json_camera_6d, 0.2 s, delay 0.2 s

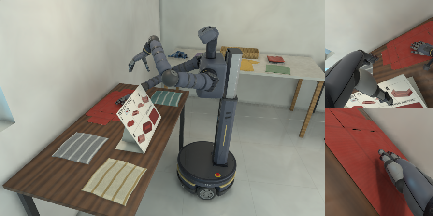R -287 -8 1913, -19 86 47, -98 -12 -17, 30, tips 57 104 74, 27 143 97, 4 153 102, -18 145 97, -40 123 85. L -152 -257 1526, 1 87 50, 99 4 -10, 96, tips 15 12 123, 21 -106 124, 4 -106 125, -13 -107 122, -28 -104 102. Base. Camera 1703, -1 -87 -50
{"right": {"position": [-0.287, -0.008, 1.913], "rotation": [0.094, 0.497, -0.863, -0.978, -0.117, -0.174], "gripper": 0.030, "thumb": [0.057, 0.104, 0.074], "index": [0.027, 0.143, 0.097], "middle": [0.004, 0.153, 0.102], "ring": [-0.018, 0.145, 0.097], "little": [-0.040, 0.123, 0.085]}, "left": {"position": [-0.152, -0.257, 1.526], "rotation": [0.106, -0.499, 0.860, 0.994, 0.040, -0.099], "gripper": 0.096, "thumb": [0.015, 0.012, 0.123], "index": [0.021, -0.106, 0.124], "middle": [0.004, -0.106, 0.125], "ring": [-0.013, -0.107, 0.122], "little": [-0.028, -0.104, 0.102]}, "base": [0.000, 0.000, 0.000]}

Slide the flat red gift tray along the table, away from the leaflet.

{"right": {"position": [-0.286, 0.000, 1.921], "rotation": [0.094, 0.500, -0.861, -0.977, -0.120, -0.176], "gripper": 0.030, "thumb": [0.056, 0.103, 0.075], "index": [0.027, 0.143, 0.097], "middle": [0.004, 0.153, 0.102], "ring": [-0.017, 0.144, 0.098], "little": [-0.040, 0.123, 0.086]}, "left": {"position": [-0.152, -0.258, 1.526], "rotation": [0.106, -0.499, 0.860, 0.994, 0.040, -0.099], "gripper": 0.096, "thumb": [0.015, 0.012, 0.123], "index": [0.021, -0.106, 0.124], "middle": [0.004, -0.106, 0.125], "ring": [-0.013, -0.107, 0.122], "little": [-0.028, -0.104, 0.102]}, "base": [0.000, 0.000, 0.000]}
